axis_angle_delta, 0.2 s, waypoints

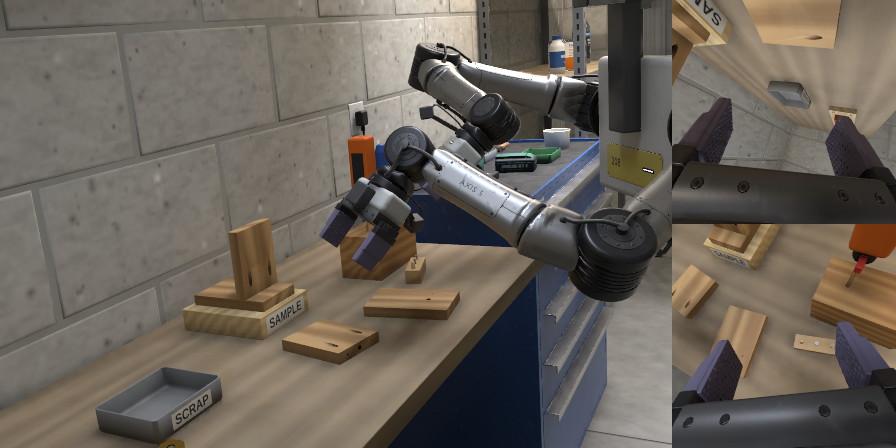R 489 -21 194, 76 -4 -64, -6 -100 0, 94. L 685 242 165, 67 12 -74, -35 92 -17, 94. Base. Camera 821 1359 471, -10 -97 -23, -99 13 -10

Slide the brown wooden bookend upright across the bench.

right position: 0.0 0.0 0.0; rotation: 0.74 0.44 0.51 0.1
left position: 0.3 -0.8 0.2; rotation: 0.95 0.32 0.00 2.9
base: 0.0 0.0 0.0
